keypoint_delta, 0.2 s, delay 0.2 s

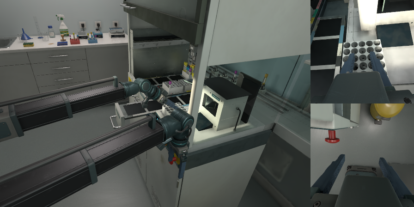R 105 629 535, 0 100 0, 38 0 -93, 80. L 122 543 869, 71 64 30, 39 0 -92, 35. Camera 1525, 2 52 85, 100 -4 0

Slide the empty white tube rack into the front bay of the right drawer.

R500500500500500500500500500 L509505504491511495491511495
